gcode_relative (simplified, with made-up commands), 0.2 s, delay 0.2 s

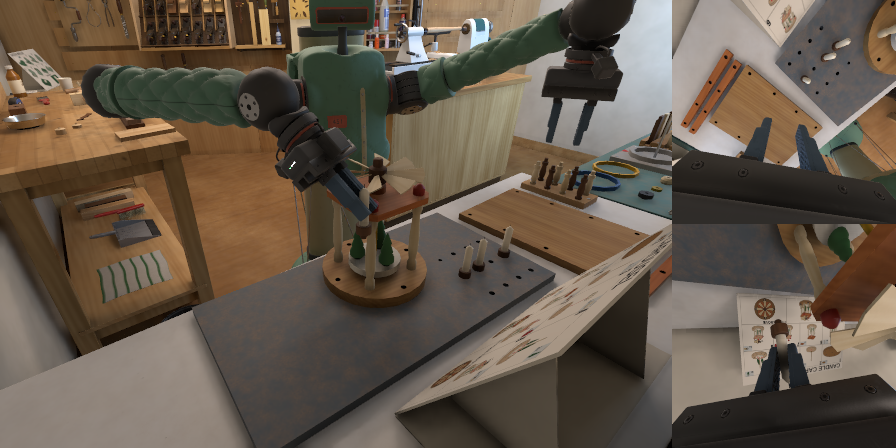R 941 -181 1039, 51 55 -66, -74 68 0, 12. L 816 249 1071, 0 0 -100, -63 -78 0, 35. Camera 1395 -321 1287, -85 18 -50, 22 98 -2

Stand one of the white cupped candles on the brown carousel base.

T1 G91 G1 X-34.1 Y-18.7 Z-36.9 A-0.4 B-0.3 C3.1 S0.0
T2 G91 G1 X0.1 Y-0.6 Z0.0
